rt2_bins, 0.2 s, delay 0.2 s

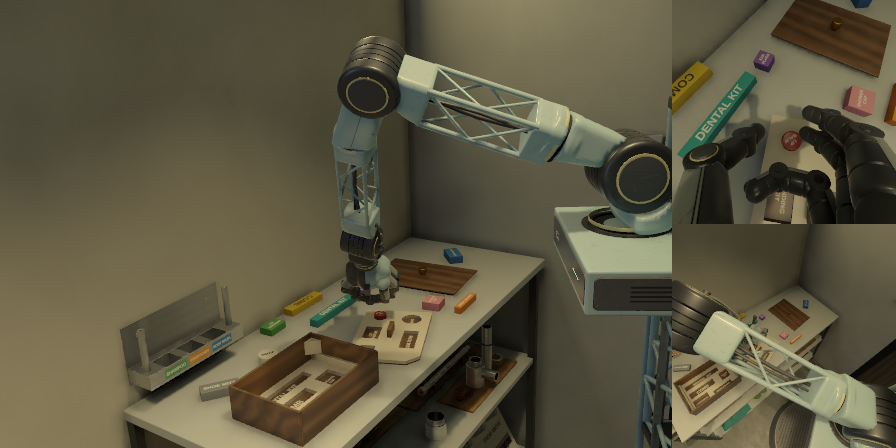R 591 -383 77, 0 -62 -79, -100 -1 1, 44, tips 0 -37 176, 30 32 179, 0 31 178, -30 -25 119. Camera 395 1313 838, 16 -94 -31, -99 -14 -6

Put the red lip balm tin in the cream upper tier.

0 131 127 128 129 127 118 181 128 128 128 128 128 128 128 128 128 128 128 128
